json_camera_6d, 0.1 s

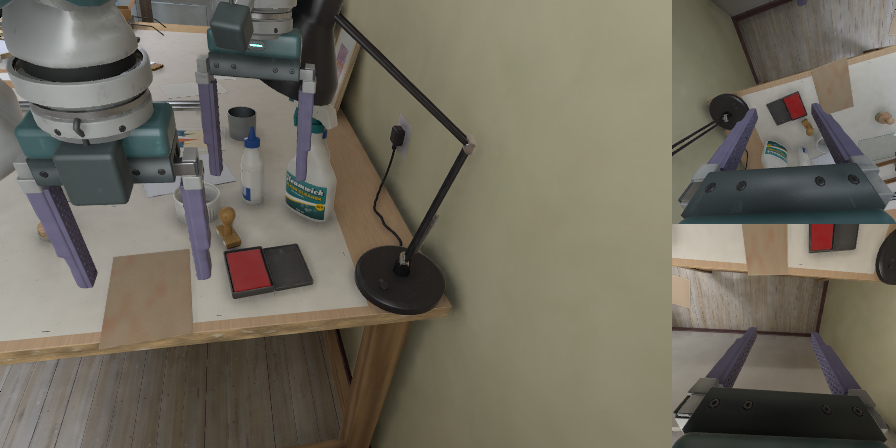R -158 36 341, -10 75 66, 98 -5 20, 80. L -84 -64 448, -9 82 57, -100 -5 -8, 80. Camera 1272, 11 -79 -60
{"right": {"position": [-0.158, 0.036, 0.341], "rotation": [-0.179, -0.665, 0.725, 0.979, -0.048, 0.198], "gripper": 0.080}, "left": {"position": [-0.084, -0.064, 0.448], "rotation": [0.035, 0.575, -0.817, -0.995, -0.054, -0.081], "gripper": 0.080}}

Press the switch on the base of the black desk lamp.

{"right": {"position": [-0.157, 0.031, 0.337], "rotation": [-0.179, -0.665, 0.725, 0.979, -0.048, 0.198], "gripper": 0.080}, "left": {"position": [-0.084, -0.063, 0.449], "rotation": [0.035, 0.575, -0.817, -0.995, -0.055, -0.081], "gripper": 0.080}}
